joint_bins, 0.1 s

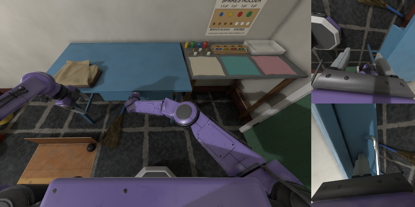R joints 77 -21 52 43 -124 -60 30, 646 130 751, 82 1 -58, -58 -1 -82, 0. L joints 89 89 89 112 -55 -88 -43, 457 374 904, 17 -26 -95, 98 0 18, 70. Torso joints 694. Base. Head 0 55. Camera 117 0 1399, 58 0 -82, 0 -100 0

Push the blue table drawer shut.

132 131 128 139 130 123 133 1 128 129 128 130 128 128 129 190 128 128 128 128 128 128
